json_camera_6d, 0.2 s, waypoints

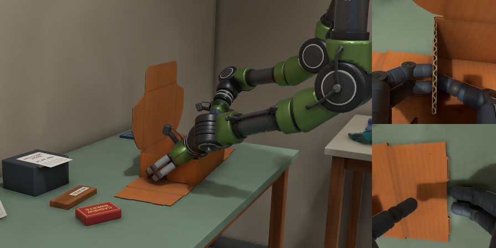R 82 71 1719, -23 97 7, 32 1 95, 42, tips 0 -30 130, 12 29 130, -12 29 130. L -89 135 1391, -75 56 35, 32 -16 93, 0, tips 0 7 127, 12 -9 132, -12 -8 128. Base. Camera 455, 3 -97 -22
{"right": {"position": [0.082, 0.071, 1.719], "rotation": [-0.920, -0.238, 0.313, 0.320, 0.007, 0.947], "gripper": 0.042, "thumb": [0.000, -0.030, 0.130], "index": [0.012, 0.029, 0.130], "middle": [-0.012, 0.029, 0.130]}, "left": {"position": [-0.089, 0.135, 1.391], "rotation": [-0.584, -0.810, 0.058, 0.317, -0.161, 0.935], "gripper": 0.000, "thumb": [0.000, 0.007, 0.127], "index": [0.012, -0.009, 0.132], "middle": [-0.012, -0.008, 0.128]}, "base": [0.000, 0.000, 0.000]}

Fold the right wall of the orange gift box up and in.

{"right": {"position": [0.079, 0.075, 1.711], "rotation": [-0.920, -0.237, 0.313, 0.320, 0.007, 0.947], "gripper": 0.042, "thumb": [0.000, -0.031, 0.129], "index": [0.012, 0.029, 0.130], "middle": [-0.012, 0.029, 0.130]}, "left": {"position": [-0.088, 0.143, 1.393], "rotation": [-0.579, -0.813, 0.054, 0.322, -0.167, 0.932], "gripper": 0.000, "thumb": [0.000, -0.002, 0.122], "index": [0.012, 0.001, 0.126], "middle": [-0.012, 0.001, 0.126]}, "base": [0.000, 0.000, 0.000]}
